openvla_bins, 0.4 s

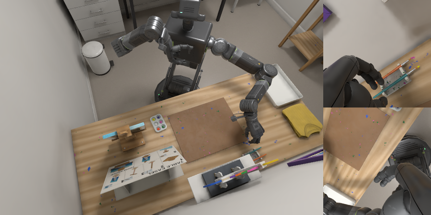R 125 -262 881, 95 2 32, -27 57 78, 72, tips 15 3 124, 24 90 126, 6 90 125, -10 41 66, -21 40 59. L 513 181 1034, 12 56 82, -41 -72 56, 21, tips 15 -29 124, 24 -65 126, 6 -65 125, -10 -40 66, -21 -39 59. Base. Camera 1145, -1 -43 -90

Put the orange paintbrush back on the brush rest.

done
